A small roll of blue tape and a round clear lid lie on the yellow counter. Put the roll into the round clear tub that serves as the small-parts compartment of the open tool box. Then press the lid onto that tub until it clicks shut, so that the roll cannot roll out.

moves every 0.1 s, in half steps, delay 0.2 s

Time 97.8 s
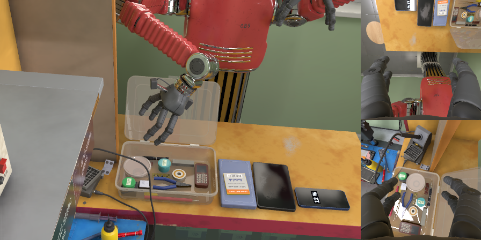C539 R494689480444582490481499598095t518444647i518555647m482555647r482445646e469624541 L599621525500600500400500502126t518574647i518426647m482426647r482574647e663594566

hold
hold
R499498502
hold
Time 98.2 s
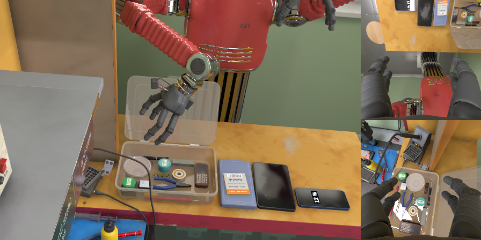C539 R494689480444582490481499598095t518444647i518555647m482555647r482444646e469624541 L599621525500600500400500502126t518574647i518426647m482426647r482574647e663594566

hold
hold
hold
hold
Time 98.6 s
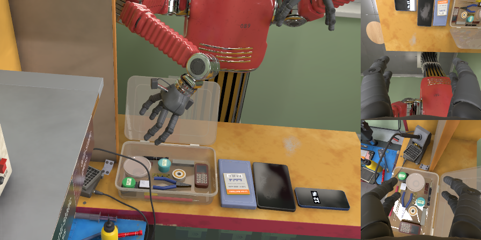C539 R494689480444582490481499598095t518444647i518555647m482555647r482444646e469624541 L599621525500600500400500502126t518574647i518426647m482426647r482574647e663594566

done
